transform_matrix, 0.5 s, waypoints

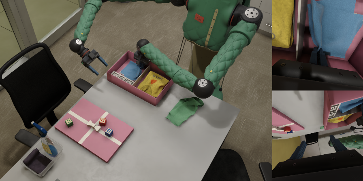R 754 -392 941, 0 88 -47, -100 0 0, 80. L 474 -275 779, 0 -4 -100, 0 -100 4, 6. Base. Camera 1670 474 2324, -51 -34 -79, -56 83 1
right matrix: -0.002 -1.000 0.001 0.754 -0.473 0.002 0.881 -0.392 -0.881 0.001 -0.473 0.941; gripper: 0.080
left matrix: 1.000 -0.002 -0.001 0.474 -0.003 -0.999 -0.036 -0.275 -0.001 0.036 -0.999 0.779; gripper: 0.006
base: 0.000 0.000 0.000

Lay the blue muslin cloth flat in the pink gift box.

left matrix: 1.000 -0.002 -0.002 0.475 -0.002 -0.999 -0.036 -0.280 -0.002 0.036 -0.999 0.779; gripper: 0.007
